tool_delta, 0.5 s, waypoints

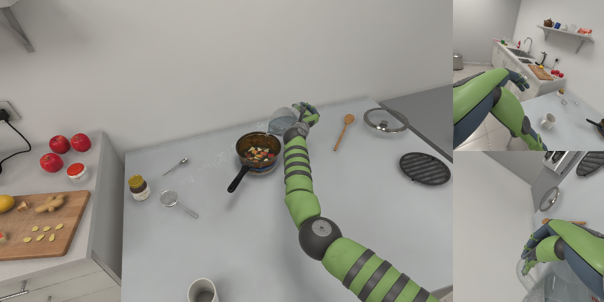R 253 654 927, -17 7 98, 95 29 14, 14, tips 8 23 146, 22 49 143, 7 55 145. L -25 468 -88, -4 62 78, 99 12 -5, 118, tips 15 27 141, 23 -110 144, 6 -110 144. Camera 1636, -6 69 72, 100 9 0

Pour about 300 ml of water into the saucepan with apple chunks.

R505492498500501491486t507502501i500500500m499495498 L500500500500500500500
